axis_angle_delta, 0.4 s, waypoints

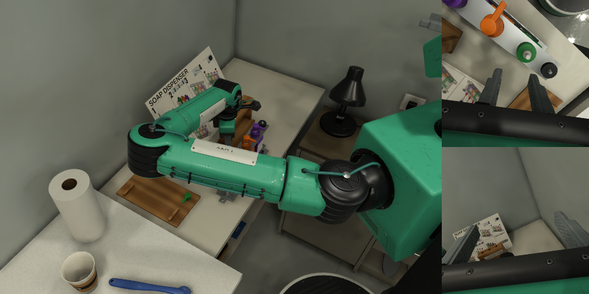R 498 -387 532, 89 46 -7, 43 -87 -22, 110. L 528 282 217, -2 -6 -100, -90 44 -1, 38. Base. Camera -261 656 1136, 62 -27 -74, -39 -92 1

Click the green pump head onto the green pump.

right position: 0.1 0.1 0.0; rotation: -0.82 -0.25 -0.52 0.1
left position: -1.8 10.3 -6.0; rotation: -0.13 0.02 0.99 39.7; gripper: 3.9
base: 0.0 0.0 0.0
